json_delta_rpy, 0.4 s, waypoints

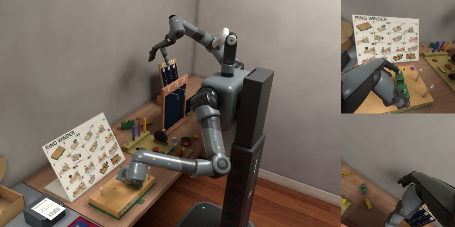R 501 -67 432, 0 0 -100, 100 0 0, 96, tips 17 -13 122, 29 106 123, 6 107 125, -18 107 121. L 230 526 101, 3 -62 -79, -99 -14 7, 51, tips 17 -3 124, 28 -96 126, 6 -45 63, -14 -43 56. Base. Camera -526 1469 1069, 46 -76 -47, -84 -54 4

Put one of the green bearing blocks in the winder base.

{"right": {"position": {"x": 0.1, "y": -0.3, "z": -0.1}}, "left": {"position": {"x": 0.2, "y": 0.2, "z": -9.3}, "grip": 0.38, "thumb": {"thumb_x": 2.1, "thumb_y": -19.2, "thumb_z": -0.1}, "index": {"index_x": -1.0, "index_y": 15.1, "index_z": 2.0}, "middle": {"middle_x": 0.0, "middle_y": -0.1, "middle_z": 0.0}, "ring": {"ring_x": 0.1, "ring_y": -0.1, "ring_z": 0.0}}, "base": {"forward": -0.2, "left": 0.0, "turn_left": 0.0}}
